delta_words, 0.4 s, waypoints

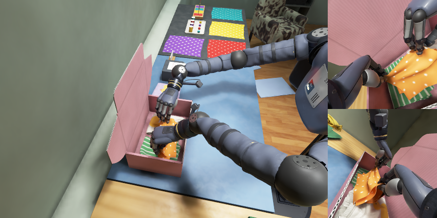R 10 683 568, -19 86 -47, -33 -50 -80, 0, tips 14 42 124, 21 51 126, 3 50 127, -13 47 122, -27 49 109. L -20 686 437, -17 98 -5, 96 16 -22, 0, tips 15 -39 125, 22 -51 126, 5 -50 126, -13 -47 121, -28 -49 110. Base. Camera 1588, 0 73 68, 100 1 0

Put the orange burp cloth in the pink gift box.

R left 19 down 17 away 6 tipaway 6 cw 4 tipright 3t506537478i497476488m502486491r500500500l500501500 L left 19 down 17 away 3 tipleft 4t505460478i496525487m500512493 B500500500
